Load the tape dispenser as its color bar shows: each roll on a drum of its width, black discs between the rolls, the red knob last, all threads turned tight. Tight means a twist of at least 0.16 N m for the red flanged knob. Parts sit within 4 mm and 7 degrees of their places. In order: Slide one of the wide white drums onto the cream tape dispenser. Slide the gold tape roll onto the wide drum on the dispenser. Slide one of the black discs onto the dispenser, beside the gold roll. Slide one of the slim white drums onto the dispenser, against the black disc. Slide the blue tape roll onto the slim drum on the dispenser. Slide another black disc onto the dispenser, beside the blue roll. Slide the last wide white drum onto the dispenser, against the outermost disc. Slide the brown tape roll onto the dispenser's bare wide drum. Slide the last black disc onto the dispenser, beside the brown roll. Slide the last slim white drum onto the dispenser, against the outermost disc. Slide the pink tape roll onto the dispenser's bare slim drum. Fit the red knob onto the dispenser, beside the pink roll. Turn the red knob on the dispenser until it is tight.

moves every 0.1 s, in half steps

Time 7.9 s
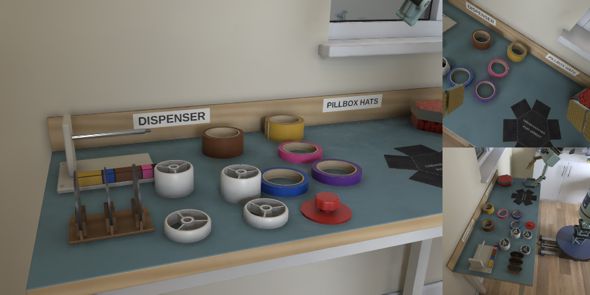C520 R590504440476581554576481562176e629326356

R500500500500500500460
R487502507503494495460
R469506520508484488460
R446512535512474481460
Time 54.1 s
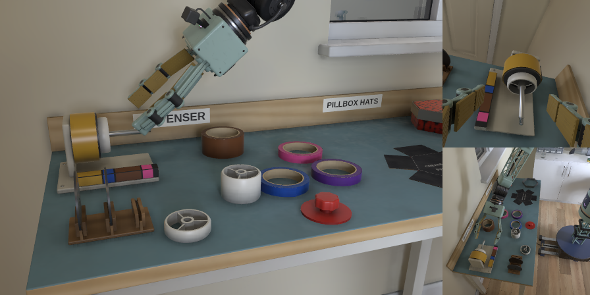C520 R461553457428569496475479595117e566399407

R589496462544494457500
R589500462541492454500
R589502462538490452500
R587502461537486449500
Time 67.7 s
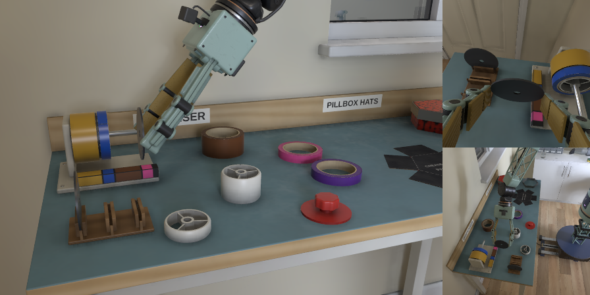C520 R468557435439576479471503596094e564395402

R524514602
R524514604503502499500
R524514602504502497500
R513520594
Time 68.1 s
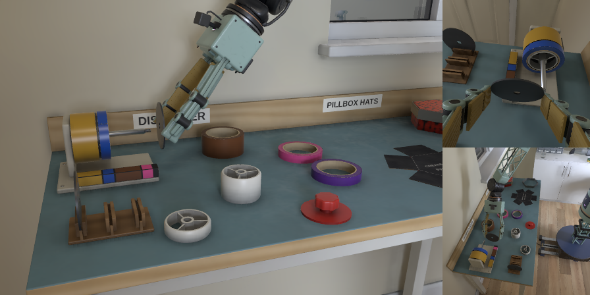C520 R474560458440578479471503596094e570405414

R500524579506500501500
R485526548506500501500
R478520518506500501500
R480512499
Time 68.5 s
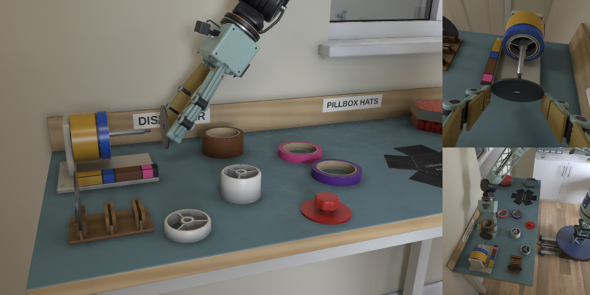C520 R472565470441578480469502595094e570415419

hold
hold
hold
R485502495
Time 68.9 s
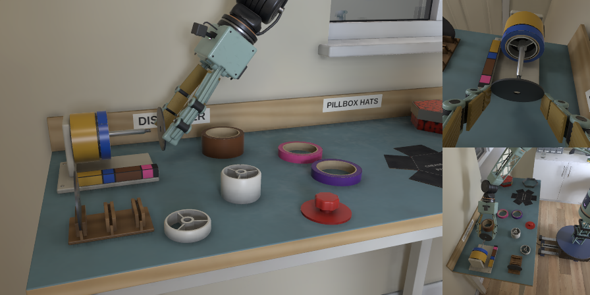C520 R471565469441578481470500595094e569414418

R469502491
R465502489501500498500
R471500490
R473498491
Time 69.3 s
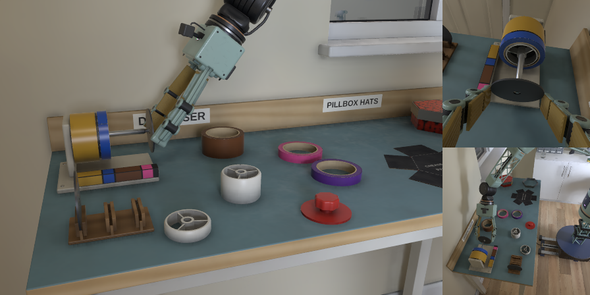C520 R465566467442579481470500595094e565416416

R473500491
R465500489
R454500485
R445502481
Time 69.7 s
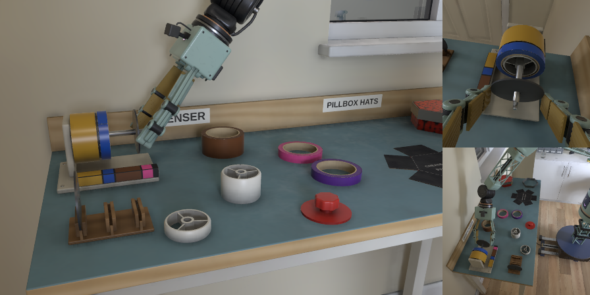C520 R457566465441579481470501595094e561419414

R445500481
R457498487501502503500
R471500492
R487500498
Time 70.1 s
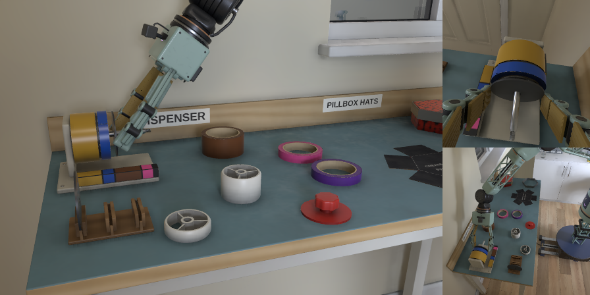C520 R447566462441579481470500595094e556421411

R498500499
hold
hold
R500500500500500500516
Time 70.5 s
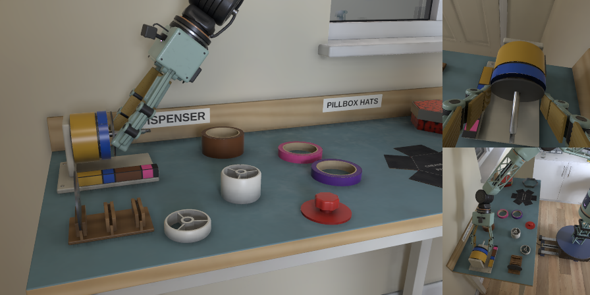C520 R447566462441578482470500595094e556421411

hold
hold
hold
R500496500
